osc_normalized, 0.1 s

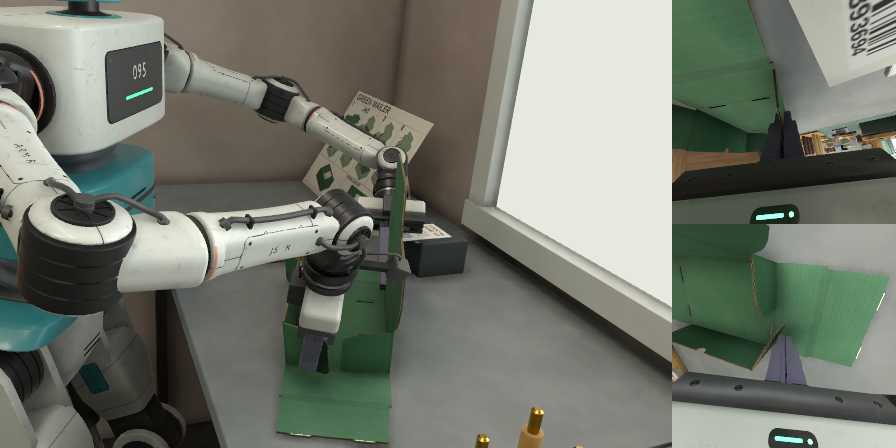R 441 -143 39, -12 32 -94, 1 -95 -33, 0. L 544 126 48, 5 -78 -63, 100 5 2, 2. Base. Camera 515 -913 536, -6 93 -35, 99 10 8

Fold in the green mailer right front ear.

[0.008, 0.016, -0.007, -0.013, -0.001, 0.000, 0.92, 0.000, 0.000, 0.000, 0.000, 0.000, 0.000, 0.99, 0.000, 0.000, 0.000]
